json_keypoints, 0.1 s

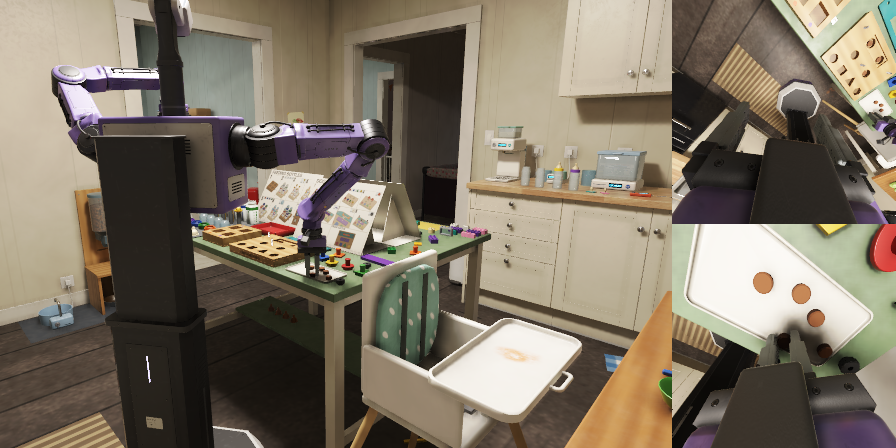R 309 -307 21, 0 0 -100, 18 -98 0, 19. L 474 253 461, 0 0 -100, 0 -100 0, 94. Base. Camera -1031 -641 504, 96 18 -22, 18 -98 0
{"right": {"points": [309.2, -307.4, 141.1, 305.7, -287.9, 21.1, 313.0, -326.6, 21.1]}, "left": {"points": [474.0, 253.0, 580.6, 474.3, 195.9, 460.7, 474.2, 309.9, 460.6]}, "base": [0.0, 0.0, 0.000]}

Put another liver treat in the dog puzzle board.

{"right": {"points": [313.1, -303.9, 172.0, 310.0, -286.1, 52.0, 316.7, -322.1, 52.1]}, "left": {"points": [474.5, 252.5, 580.6, 474.7, 195.4, 460.6, 474.7, 309.4, 460.5]}}
